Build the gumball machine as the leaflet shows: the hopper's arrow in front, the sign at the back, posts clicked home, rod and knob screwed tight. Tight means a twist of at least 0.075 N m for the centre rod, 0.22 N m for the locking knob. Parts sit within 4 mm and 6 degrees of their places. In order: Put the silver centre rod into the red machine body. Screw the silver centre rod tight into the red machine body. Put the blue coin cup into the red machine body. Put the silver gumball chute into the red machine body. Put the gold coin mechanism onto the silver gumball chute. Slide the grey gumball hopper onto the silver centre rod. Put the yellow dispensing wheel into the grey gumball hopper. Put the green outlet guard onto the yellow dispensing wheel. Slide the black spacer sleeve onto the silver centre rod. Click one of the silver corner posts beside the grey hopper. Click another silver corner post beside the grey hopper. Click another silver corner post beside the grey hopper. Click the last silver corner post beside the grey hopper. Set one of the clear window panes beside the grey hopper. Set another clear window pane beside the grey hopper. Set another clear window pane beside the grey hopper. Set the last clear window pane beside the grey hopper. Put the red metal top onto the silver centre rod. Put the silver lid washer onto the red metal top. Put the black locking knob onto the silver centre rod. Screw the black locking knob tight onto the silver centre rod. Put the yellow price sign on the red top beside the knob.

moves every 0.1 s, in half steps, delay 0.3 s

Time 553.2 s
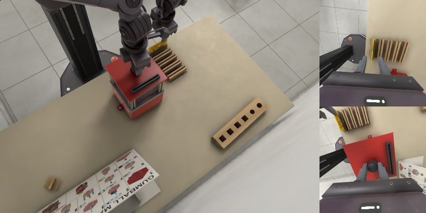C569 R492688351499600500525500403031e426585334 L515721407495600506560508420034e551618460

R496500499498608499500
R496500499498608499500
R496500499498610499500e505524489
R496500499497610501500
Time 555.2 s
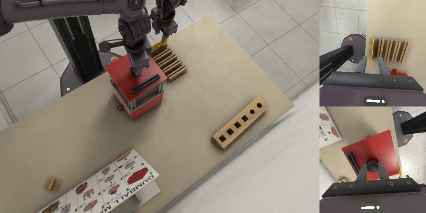C569 R493689351500600500479500598031e426596327 L515721407495600506560508420034e551618460

R494500501500546500500e503502502
R496500499500518500500
hold
hold
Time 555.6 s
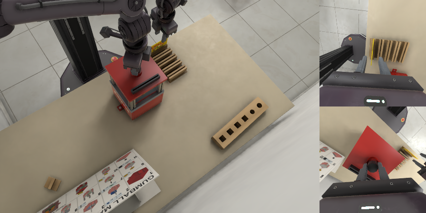C569 R492689351500600500527500596030e426596327 L515721407495600506560508420034e551618459

R497500501500502500510
hold
hold
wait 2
R497498501
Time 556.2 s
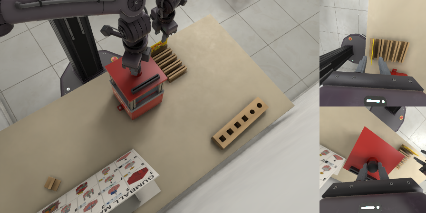C569 R492689351500600500528500596030e426595327 L515721407495600506560508420034e551618460

R497498501500494500500
R497498501500458500500
R497498501500418500500
R496498499500400500500e503474517
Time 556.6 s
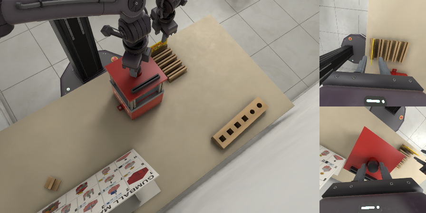C569 R492689351500600500528500596040e426595327 L515721407495600506560508420034e551618460

R496498502500396500500
R497498501500396500500
R497500501500398500500e502478518
R497500501501398498500
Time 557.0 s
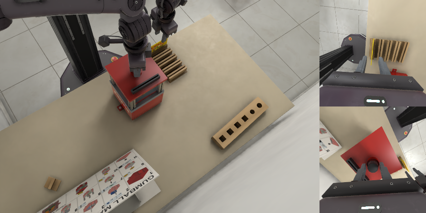C569 R492689351499600500467500594040e426590330 L515721407495600506560508420034e551618460

R497498501500396500500e502474523
R496498499500398500500
R497498501500398500500
R497498501500396500500e504476527
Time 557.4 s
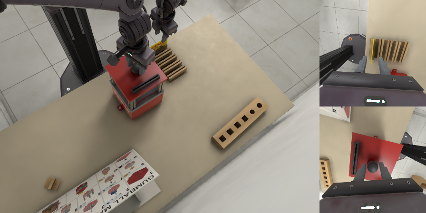C569 R492689351500600500410500543040e426585334 L515721407495600506560508420034e551618460

R497498501500404500460
R497498501500442500500
R496500499500480500500
R496500499
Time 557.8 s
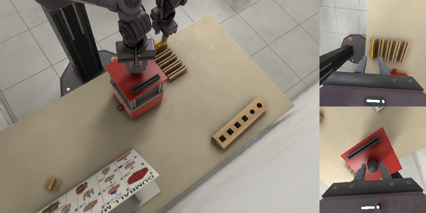C569 R492689351500600499406499466040e426580340 L515721407495600506560508420034e551618460

hold
hold
R496498499501508498500
R496498499501542498500
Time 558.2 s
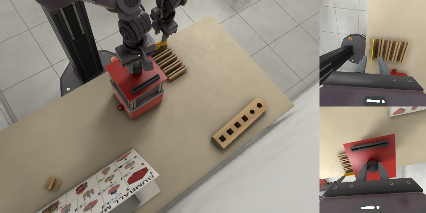C569 R492689351500600499413499450030e426579340 L515721407495600506560508420034e551618460

R496498499500574500500e504518483
R496498499500558500500
hold
hold
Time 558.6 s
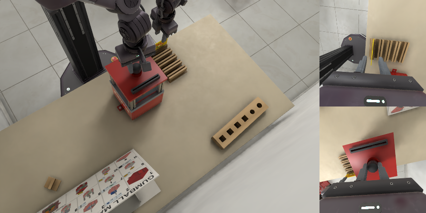C569 R492689351500600500405500469030e426581338 L515721407495600506560508420034e551618459

hold
R496498499500504500511
hold
hold
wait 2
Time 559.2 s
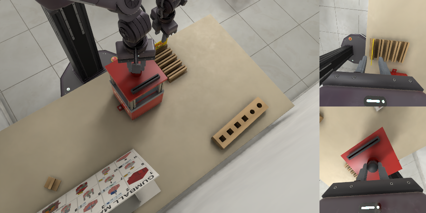C569 R492689351500600500401500486030e426582337 L515721407495600506560508420034e551618459

hold
hold
hold
hold
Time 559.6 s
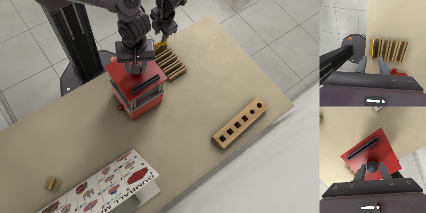C569 R492689350500600500401500487041e426582337 L515721407495600506560508420034e551618459

hold
R497486501 L496516502
R494470501498498499529 L496534502
R484460494 L495550504e503540488
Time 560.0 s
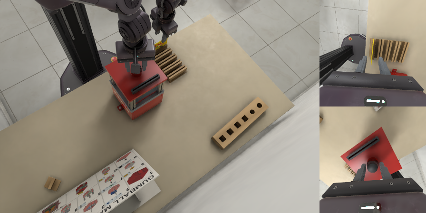C569 R492689351500600500401500487041e426582337 L515721407495600506560508420034e551618460

R466458487500500500500 L494556506e503546488
R440460474 L494548506e503538492
R416464463 L494530501498500499466
R405470458e408482487 L496514499e501522503
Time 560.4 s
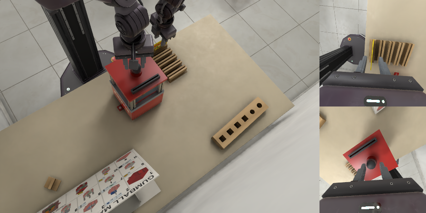C569 R489681349500600499401500486051e420577337 L515731408495600507560508420034e552625457

R405472458e407494481 Le499514504
R406474461e403514472
R407476460e403528469
R408482458e406528478
